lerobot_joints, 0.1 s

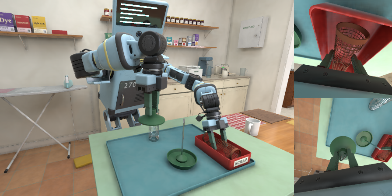R joints 120 32 -82 61 -90 104 -165, 625 -277 268, -1 0 -100, -26 97 0, 27. L joints 97 9 -82 54 -119 62 -148, 701 63 47, 41 -12 -91, 27 96 0, 55. Torso joints 433. Base. Camera 1006 -586 439, -77 58 -25, 60 80 0
{"right_j1.pos": 120.5, "right_j2.pos": 31.6, "right_j3.pos": -81.7, "right_j4.pos": 61.3, "right_j5.pos": -90.5, "right_j6.pos": 103.6, "right_j7.pos": -165.0, "right_grip.pos": 24, "left_j1.pos": 96.8, "left_j2.pos": 9.5, "left_j3.pos": -81.7, "left_j4.pos": 53.5, "left_j5.pos": -119.3, "left_j6.pos": 62.5, "left_j7.pos": -148.4, "left_grip.pos": 50, "t1.pos": 433.0, "forward.pos": 0.0, "left.pos": 0.0, "turn_left.pos": 0.0}

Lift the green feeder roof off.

{"right_j1.pos": 120.5, "right_j2.pos": 31.6, "right_j3.pos": -81.7, "right_j4.pos": 61.3, "right_j5.pos": -90.5, "right_j6.pos": 103.6, "right_j7.pos": -165.0, "right_grip.pos": 0, "left_j1.pos": 95.9, "left_j2.pos": 9.1, "left_j3.pos": -82.0, "left_j4.pos": 52.4, "left_j5.pos": -119.7, "left_j6.pos": 61.2, "left_j7.pos": -148.6, "left_grip.pos": 41, "t1.pos": 433.1, "forward.pos": -0.2, "left.pos": -0.1, "turn_left.pos": 0.0}
